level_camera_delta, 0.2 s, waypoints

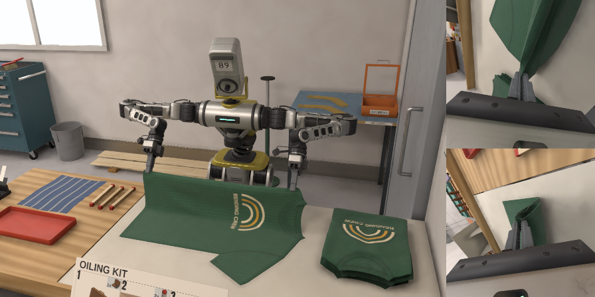R -350 759 1517, -19 79 -58, 25 61 75, 6. L 239 759 1320, -19 79 -58, 25 61 75, 4. Base. Camera 1729, -2 40 92, 100 4 0

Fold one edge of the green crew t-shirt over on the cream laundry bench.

R501505502502500500502 L501505502502499500497 B500500500
